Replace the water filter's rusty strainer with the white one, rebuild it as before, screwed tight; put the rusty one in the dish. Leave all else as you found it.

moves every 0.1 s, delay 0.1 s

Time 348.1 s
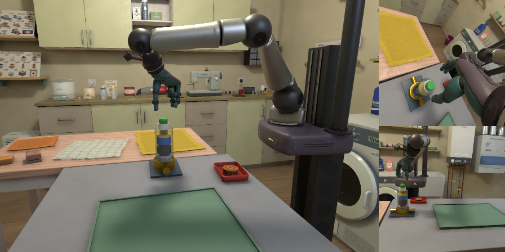C513 R479530466499600501560500580075t514502625i524592626m507592625r490540566l478539560e551472448

R533480509501467500500
R531485508501470500500
R527488507501474500500
R520491506500481500500
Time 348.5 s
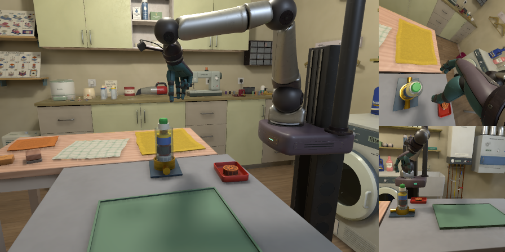C513 R488524469499600501527499596075t514502625i524592626m507592625r490540566l478539560e569458452

R514494504500487500500
R509497503500493500500
hold
hold
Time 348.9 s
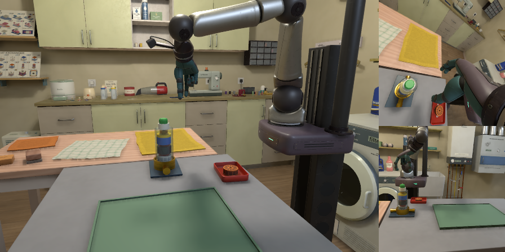C513 R493522470498600501513499599075t514502625i524592626m507592625r490540566l478539560e578452457

hold
hold
R501499501
hold
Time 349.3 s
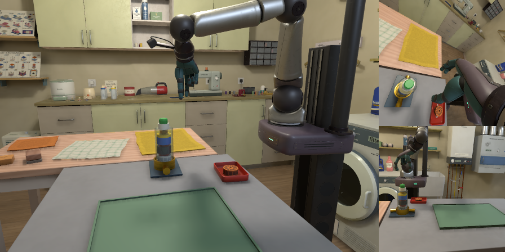C513 R493522470499600501512499599075t514502625i524592626m507592625r490540566l478539560e578452457

hold
hold
hold
hold
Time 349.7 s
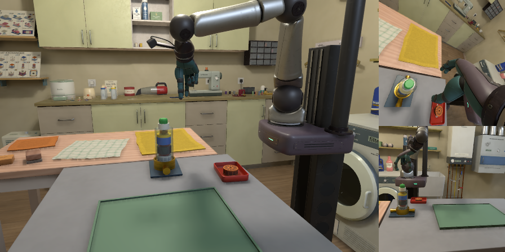C513 R493522470499600501513499599075t514502625i524592626m507592625r490540566l478539560e578452457

done
